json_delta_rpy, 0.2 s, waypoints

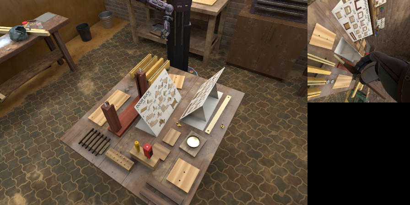R 494 -234 383, 15 -67 -73, 92 36 -15, 9, tips 13 29 104, 20 51 105, 5 51 105, -8 35 48, -16 30 49. Base. Camera 1868 -344 1232, -64 -1 -77, 8 99 -8

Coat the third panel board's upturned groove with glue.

{"arm": {"position": {"x": 0.0, "y": 0.1, "z": 0.0}, "grip": 0.00, "thumb": {"thumb_x": 2.0, "thumb_y": 16.0, "thumb_z": -6.0}, "index": {"index_x": -1.4, "index_y": -8.0, "index_z": -2.8}, "middle": {"middle_x": -0.1, "middle_y": -7.5, "middle_z": -3.1}, "ring": {"ring_x": -0.1, "ring_y": -0.2, "ring_z": -0.1}, "little": {"little_x": 0.7, "little_y": 0.1, "little_z": 0.2}}, "base": {"forward": -12.6, "left": -33.4, "turn_left": 1.5}}
